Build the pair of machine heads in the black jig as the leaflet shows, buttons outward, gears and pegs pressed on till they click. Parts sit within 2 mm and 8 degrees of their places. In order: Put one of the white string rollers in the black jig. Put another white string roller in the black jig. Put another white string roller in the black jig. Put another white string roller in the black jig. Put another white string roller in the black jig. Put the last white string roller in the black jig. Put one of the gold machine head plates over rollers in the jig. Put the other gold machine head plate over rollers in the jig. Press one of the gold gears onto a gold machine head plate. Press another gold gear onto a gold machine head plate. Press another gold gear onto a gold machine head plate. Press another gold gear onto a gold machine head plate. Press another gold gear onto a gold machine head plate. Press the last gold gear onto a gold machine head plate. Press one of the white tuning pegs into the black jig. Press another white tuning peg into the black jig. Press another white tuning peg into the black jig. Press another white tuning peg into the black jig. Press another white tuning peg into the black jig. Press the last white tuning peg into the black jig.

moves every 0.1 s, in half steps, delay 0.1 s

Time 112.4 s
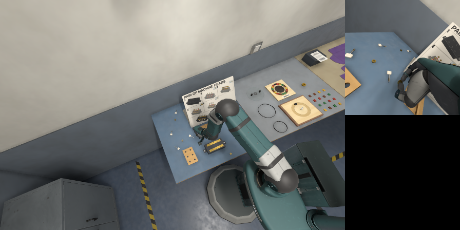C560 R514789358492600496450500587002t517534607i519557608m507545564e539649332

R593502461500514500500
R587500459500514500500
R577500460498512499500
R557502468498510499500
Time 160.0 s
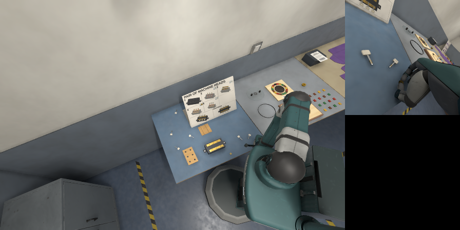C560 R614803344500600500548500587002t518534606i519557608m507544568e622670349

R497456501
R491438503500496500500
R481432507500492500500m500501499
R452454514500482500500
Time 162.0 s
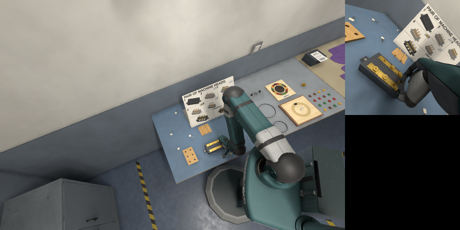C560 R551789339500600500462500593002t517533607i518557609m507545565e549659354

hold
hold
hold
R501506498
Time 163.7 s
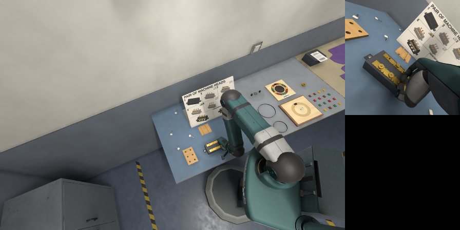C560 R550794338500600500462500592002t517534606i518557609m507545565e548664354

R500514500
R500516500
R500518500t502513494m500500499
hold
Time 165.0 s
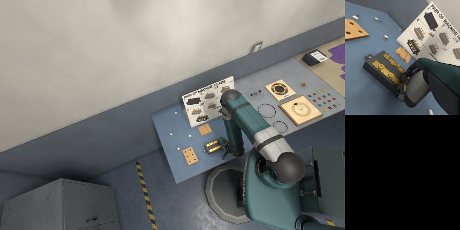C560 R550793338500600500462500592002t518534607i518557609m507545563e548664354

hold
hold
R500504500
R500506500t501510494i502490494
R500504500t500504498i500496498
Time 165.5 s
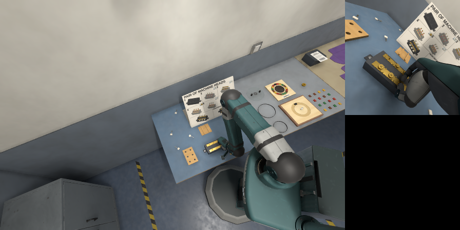C560 R550794338500600500462500592002t518534607i518557609m507545563e548664354

R500502500t500499500i500501500
Rt500496501i500503500
Rt500494502i499506500
Rt500493501i499509500m500499505
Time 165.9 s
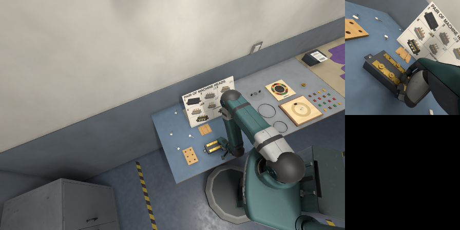C560 R550794338500600500462500592005t518531607i518558609m507545563e548665354

Rt500498499i499506499m500500506
Rm500500506
Rm500500506
Rm500499505
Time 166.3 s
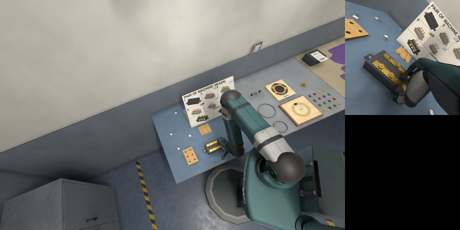C560 R550794338500600500462500592012t518528607i517565608m507544569e548665354

hold
hold
R511484495499506502500t500499500i500501500
R524470489499514504500
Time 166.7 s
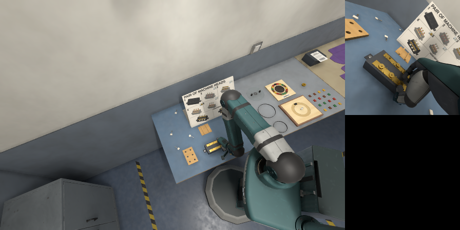C560 R550794338500600500462500592011t518528607i517566608m507543574e548665354

R538478479499524509500i500501500
R548494472498530511500
R551500467498534511500
R548504464498534511500
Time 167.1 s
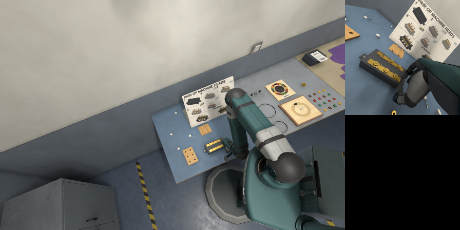C560 R557790334494600499478500597013t518527607i517567608m507543574e555666356

R542514465499532512500
R538526468499530509500
R526534479499520504500
R511536491501508503500
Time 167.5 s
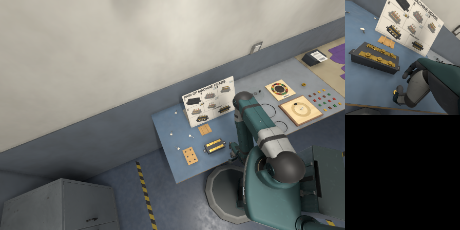C560 R566793326486599500502500600013t518527607i517567608m507543574e567677358

R502528497
R501516498
R502506501
hold
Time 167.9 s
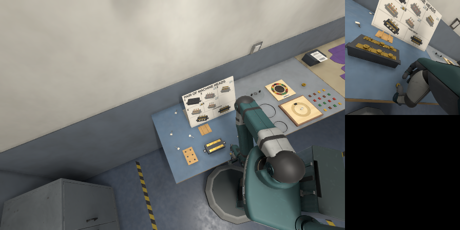C560 R568799325485599501506500600013t518527607i517567608m507543574e569683356

hold
hold
R500508500500500500500
R501514498
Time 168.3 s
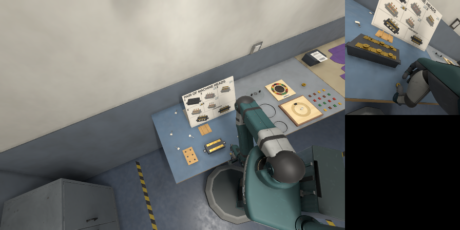C560 R568799325485599501506500600013t518527607i517567608m507543574e569683356

R501516498
R500516500
R500514500
R500510500
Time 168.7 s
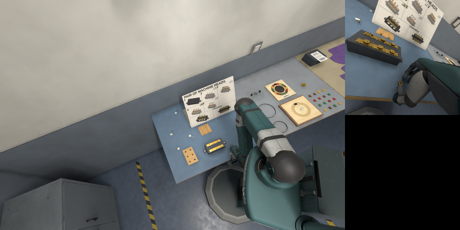C560 R568803325485599501506500600013t518527607i517567608m507543574e569686355

R502506501
hold
hold
Rt500505500i501495500
hold
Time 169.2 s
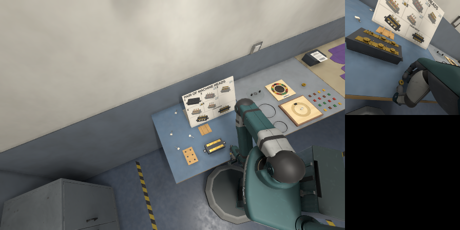C560 R568804325485599501506500600013t518527607i517567608m507543574e570687355

Ri501495500
Ri500495500
Rt500502500i500495500
Ri500495500
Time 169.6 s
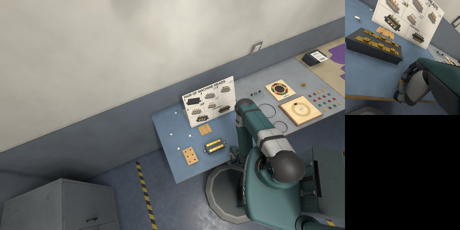C560 R568804325485599501506500600005t518532607i518561608m507543574e570687355

Rt500503500i501495500
Rt500500499i500499499
Rt500502498i500498498m500500498
Rm500500497
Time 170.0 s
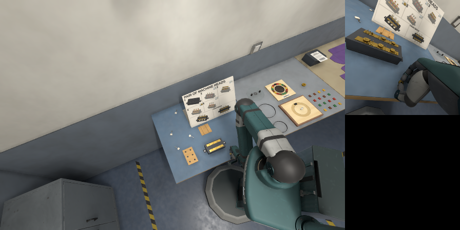C560 R568804325485599501506500600003t518533606i518557608m507543574e570687355

Rt500504499i500496499m500500497
Rt500503499m500500497
Rm500500497
Ri501496498m500500497
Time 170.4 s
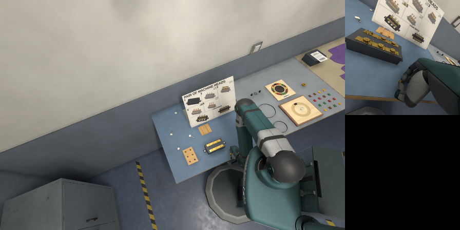C560 R568804325485599501506500600002t518533606i518557608m507543570e570687355

hold
R500498500m500500497
R500478500
R497454501
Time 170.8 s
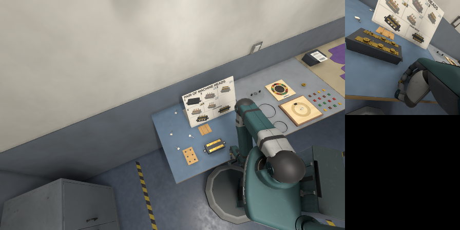C560 R568803325485599501506500600002t518534606i519557608m507543567e570687355

R491436506500496500500m500501499
R479432517500490500500
R452456536500480500500
R426486550500472500500
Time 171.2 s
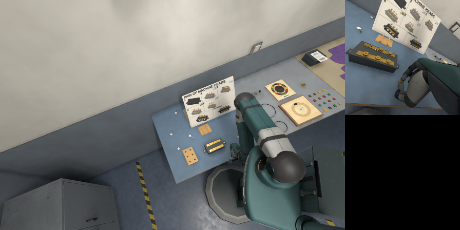C560 R566791327485599501503500600002t518534606i519557608m507544565e566675358

R411498551500468500500
R404498547500468500500
R405498535500472500500
R411498525499474502500
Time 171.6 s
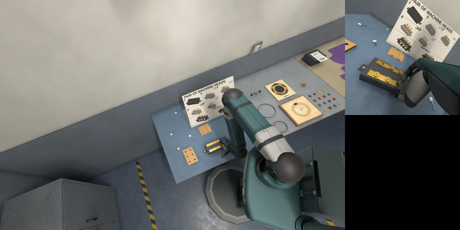C560 R545789338485599497477500597002t518534606i519557608m507544565e543659352

R430500516500480500500
R448500509500486500500
R467498502499492502500
R480498501
